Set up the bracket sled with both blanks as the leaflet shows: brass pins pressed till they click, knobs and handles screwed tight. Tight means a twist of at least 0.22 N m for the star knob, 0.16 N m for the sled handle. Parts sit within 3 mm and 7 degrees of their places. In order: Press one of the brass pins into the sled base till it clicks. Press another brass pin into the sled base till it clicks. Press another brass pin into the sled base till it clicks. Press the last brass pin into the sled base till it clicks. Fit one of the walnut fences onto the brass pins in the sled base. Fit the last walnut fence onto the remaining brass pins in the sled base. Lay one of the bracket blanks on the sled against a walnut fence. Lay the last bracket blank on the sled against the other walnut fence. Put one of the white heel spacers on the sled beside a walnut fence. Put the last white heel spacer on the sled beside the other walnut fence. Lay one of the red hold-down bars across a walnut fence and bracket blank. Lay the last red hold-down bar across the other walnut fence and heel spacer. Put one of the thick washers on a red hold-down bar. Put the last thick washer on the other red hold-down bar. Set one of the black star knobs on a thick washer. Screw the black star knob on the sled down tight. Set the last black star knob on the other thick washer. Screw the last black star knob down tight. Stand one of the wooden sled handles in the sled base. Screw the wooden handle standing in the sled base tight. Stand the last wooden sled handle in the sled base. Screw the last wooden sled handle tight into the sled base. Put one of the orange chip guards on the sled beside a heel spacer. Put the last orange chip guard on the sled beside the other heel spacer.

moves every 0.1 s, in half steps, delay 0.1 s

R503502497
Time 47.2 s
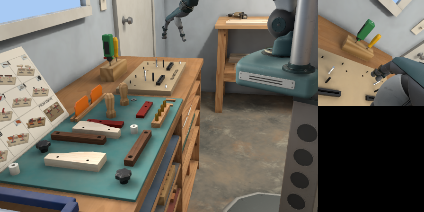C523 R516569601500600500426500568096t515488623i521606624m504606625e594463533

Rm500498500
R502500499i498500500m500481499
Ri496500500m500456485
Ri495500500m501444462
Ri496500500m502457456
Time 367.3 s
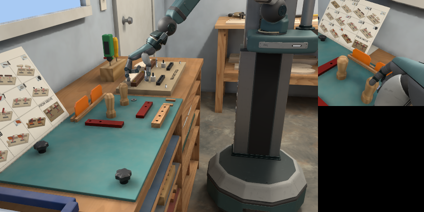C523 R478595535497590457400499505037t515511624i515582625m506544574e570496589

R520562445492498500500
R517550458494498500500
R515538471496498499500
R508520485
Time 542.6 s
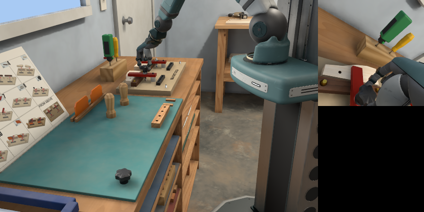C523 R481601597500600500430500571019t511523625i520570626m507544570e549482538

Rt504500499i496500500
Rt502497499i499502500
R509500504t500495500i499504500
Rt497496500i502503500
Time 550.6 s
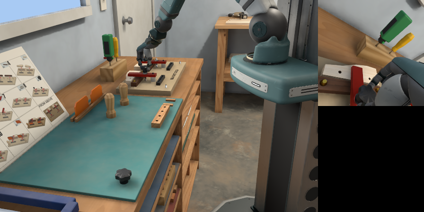C523 R482602598500600500430500571019t516523624i515570625m507544570e549482538

Rt501495500i499504500
Rt495496500i504502500
Rt487500500i512499500
Rt481505500i518495500
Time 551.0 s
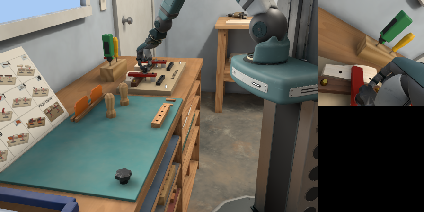C523 R482602597500600500430500571026t515519624i517574625m507544570e549482538

Rt482508500i516492500
Rt492510499i508490499
Rt503515499i497487498
Rt511518498i491483496
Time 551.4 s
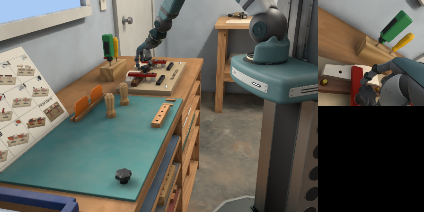C523 R482602597500600500430500571013t497527624i534565625m507544570e549482538

Rt514512499
Rt514511499i492487496
Rt515511499
Rt515512498i492487495
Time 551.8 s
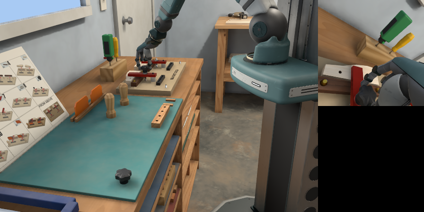C523 R481602597500600500430500571012t500528625i531564626m507544570e549482538

Rt515513497i491487495
Rt516514496i491486495
Rt515516495i491485495
Rt513517495i493484495
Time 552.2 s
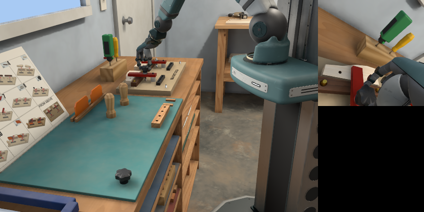C523 R481602597500600500430500571018t508524625i523568626m507544570e549482538

Rt511518495
Rt505500499i496500499
Rt502497499i498503500
Rt502495500i499504500
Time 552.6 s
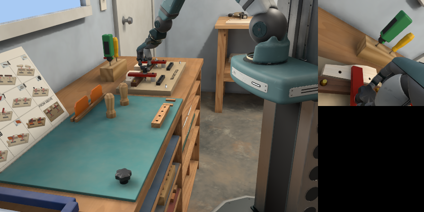C523 R481602597500600500430500571021t516522624i515571625m507544570e549482538

Rt498496500i502503500
Rt490499500i509501500
Rt482504500i516496500
Rt481508500i518493500
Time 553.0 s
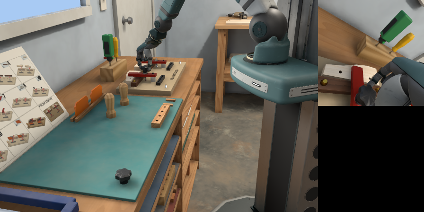C523 R482602597500600500430500571026t511519624i519574626m507544570e549482538

Rt488509500i512491500
Rt499512500i501489499
Rt509516499i493484497
Rt512517498i491483495
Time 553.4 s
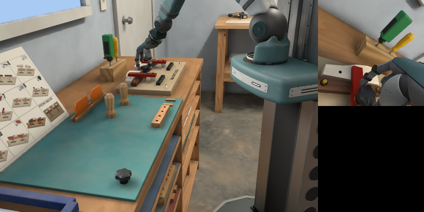C523 R482602597500600500430500571013t497527624i534565626m507544570e549482538

Rt514512499i492486496
Ri492487495
Rt515511498i491487495
Rt515512497i491487495
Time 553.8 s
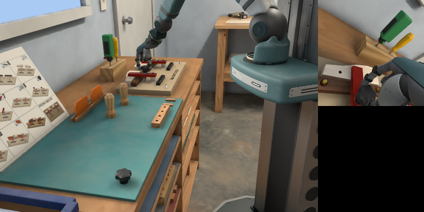C523 R481602597500600500430500571012t501528625i531565626m507544570e549482538

Rt516514496i491486495
Rt515515495i491485494
Rt514517495i492484495
Rt512518495i494483495
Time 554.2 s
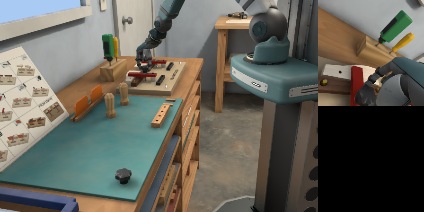C523 R481602597500600500430500571018t508524625i523569626m507544570e548482538

Rt510519495
Rt503499500i497501500
Rt501496500i499504500
R509500504t499495499
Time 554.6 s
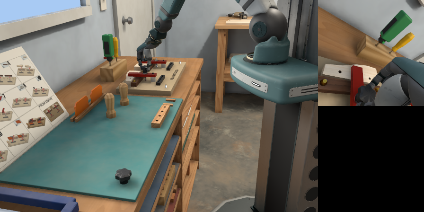C523 R482602597500600500430500571021t517522625i514572626m507544570e548482538

Rt493497499i506502499
Rt486501500i514498500
Rt481506500i518494500
Rt485509500i515492500
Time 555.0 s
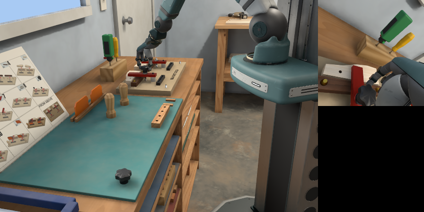C523 R482602597500600500430500571025t508519624i524573626m507544570e549482538

Rt494511500i505490499
Rt505515499i496486497
Rt511517498i491483495
Rt514511499i492486496
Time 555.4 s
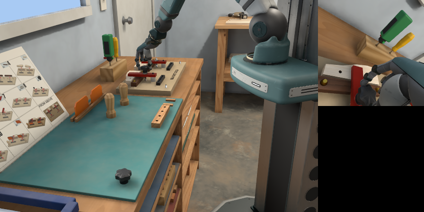C523 R482602597500600500430500571010t498530624i533564625m507544570e549482538

hold
Rt514511499i492487496
Rt514512497i491487495
Rt515513496i490486495
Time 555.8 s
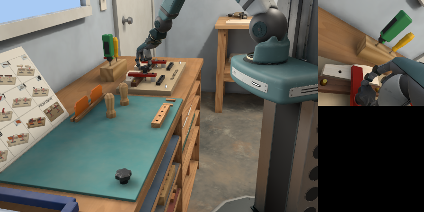C523 R482602597500600500430500571012t501528625i531565625m507544570e548482538

Rt516514496i491486495
Rt515515495i492485495
Rt514517495i494483495
hold
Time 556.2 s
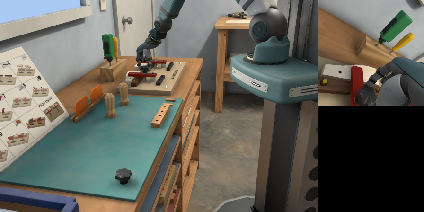C523 R481602597500600500430500571019t511523625i519570626m507544570e548482538

Rt505500500i496500500
Rt503497500i498503500
Rt501496500i498504500
Rt497496499i503502499
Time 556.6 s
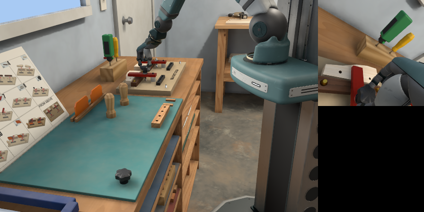C523 R481602597500600500430500571023t517521625i514573626m507544570e548482538

Rt488499500i510499500
Rt482504500i517495500
Rt481508500i517492500
Rt490510500i510491500
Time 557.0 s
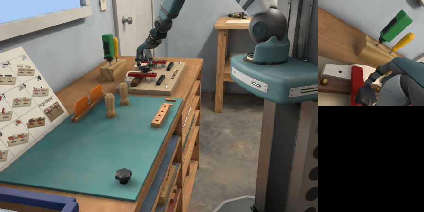C523 R482602597500600500430500571023t503520625i527572626m507544570e549482538

Rt501513499i500488498
Rt511517498i493484496
Rt512516498i491484495
Rt514511499i492487496
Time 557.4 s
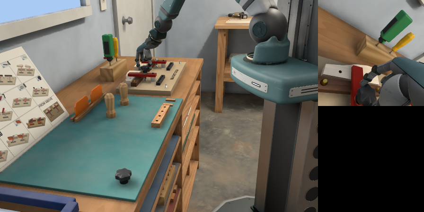C523 R482602597500600500430500571009t499530624i533563625m507544570e548482538

Rt514510499i491487496
Rt515511498i491487495
Rt515512497i491487495
Rt515514496i491486495
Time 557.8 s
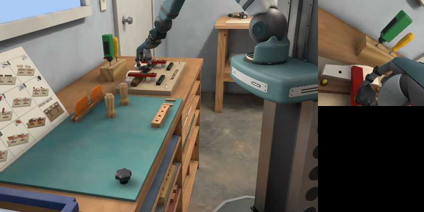C523 R481602597500600500430500571014t503527625i528566626m507544570e548482538

Rt515515496i492485495
Rt514516495i493484495
Rt512518495
hold
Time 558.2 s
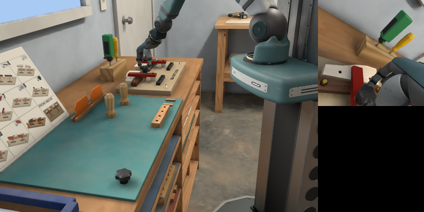C523 R481602597500600500430500571019t513523625i517570626m507544570e548482538

Rt503498500i498502500
Rt501495499i498505500
Rt499495500i501504500
Rt492497500i508502500
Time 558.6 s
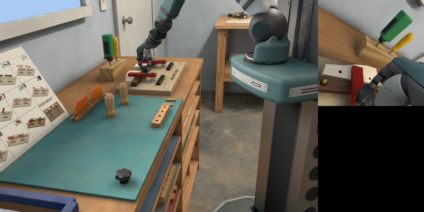C523 R482602597500600500430500571023t517521624i514574626m507544570e548482538

Rt484502500i515497500
Rt481507500i518493500
Rt486509499i513491499
Rt496512500i503489499
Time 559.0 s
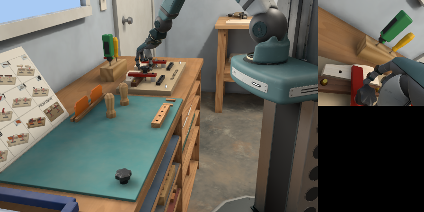C523 R482602597500600500430500571020t500522625i531570626m507544570e549482538

Rt507516499i495485497
Rt512517498i491483495
Rt514511499i492487496
Rt514511499
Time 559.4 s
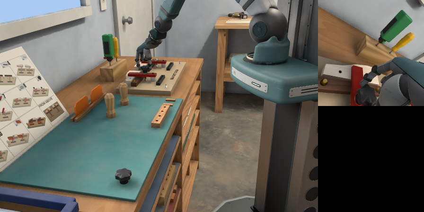C523 R482602597500600500430500571009t498530624i533563625m507544570e549482538

Rt515511498i491487495
Rt515512497i491487495
Rt515513496i490487495
Rt515515496i491486495
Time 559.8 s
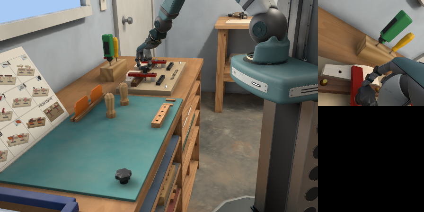C523 R481602597500600500430500571015t504526625i527567626m507544570e548482538

Rt514516495i492485495
Rt512517495i494483495
Rt510518495
Rt503499500i497501500
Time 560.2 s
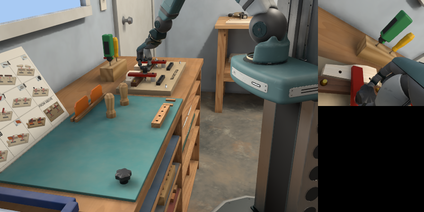C523 R481602597500600500430500571019t515523624i515570625m507544570e548482538

Rt501496500i499504500
Rt500495500i499504500
Rt495496500i505502500
Rt487500500i512499500
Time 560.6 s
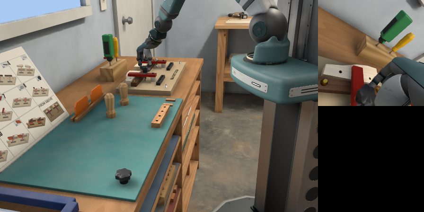C523 R482602597500600500430500571025t517520625i514574626m507544570e548482538

Rt481505500i518495500
Rt483508500i517492500
Rt492510499i508490499
Rt504515499i498487498
